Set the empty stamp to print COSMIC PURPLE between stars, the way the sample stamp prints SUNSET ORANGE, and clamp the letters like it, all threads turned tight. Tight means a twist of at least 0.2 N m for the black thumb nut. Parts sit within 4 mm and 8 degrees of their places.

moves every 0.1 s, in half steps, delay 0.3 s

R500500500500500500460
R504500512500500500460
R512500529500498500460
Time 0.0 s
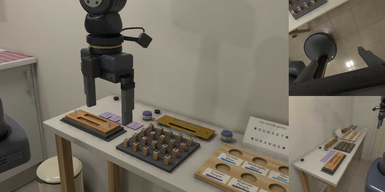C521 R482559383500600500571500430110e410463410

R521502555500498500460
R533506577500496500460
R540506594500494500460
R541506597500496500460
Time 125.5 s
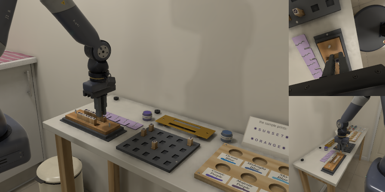C521 R461604477500600500440500420013e425473449

hold
hold
hold
R498500499
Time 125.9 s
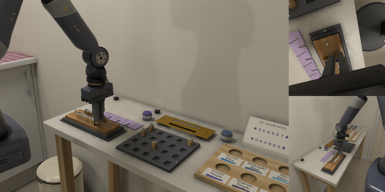C521 R459609479500600500440500420013e427476452

R496504502
R493506503
R492506504
R495508504
R497510501
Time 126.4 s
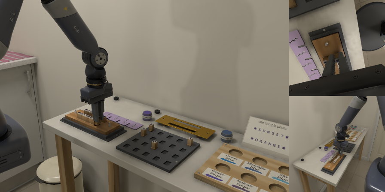C521 R459609479500600500440500420013e427476453

R499510497
R499510497
R500506500
R500502500
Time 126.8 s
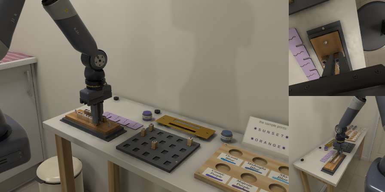C521 R458611480500600500440500420013e428477454

hold
hold
R499500497500500500513
hold
hold
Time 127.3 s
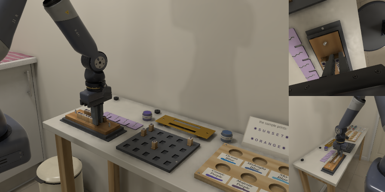C521 R458613480500600500440500420013e429478455

hold
R500494500
R500478500
R509460501500500500540
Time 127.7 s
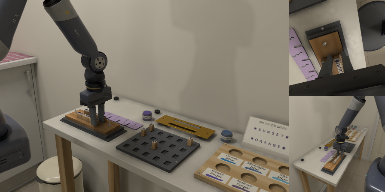C521 R458613480500600500440500420026e429478455

R538454501500500500540
R572462505500500500540
R595478506500500500540
R604494507500502500539
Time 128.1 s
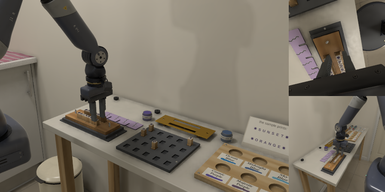C521 R459607480500600500440500420035e427476453

R610498508
R607500509
R605500508
R605500508
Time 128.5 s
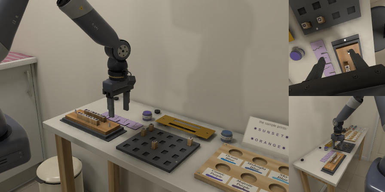C521 R480603482500600500439500421071e433479451

R608498507
R608498507
R607498509
R605500508
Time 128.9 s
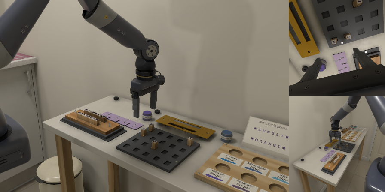C521 R501603484499600500439500421088e445489452

R589502507
R576508505
R556520506
R541532503
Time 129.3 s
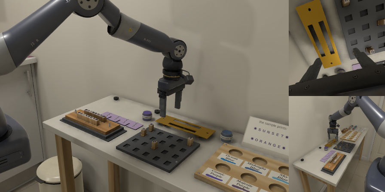C521 R526604486499600500439500421088e457504453

R521544502
R507546500
R503544499
R500536500
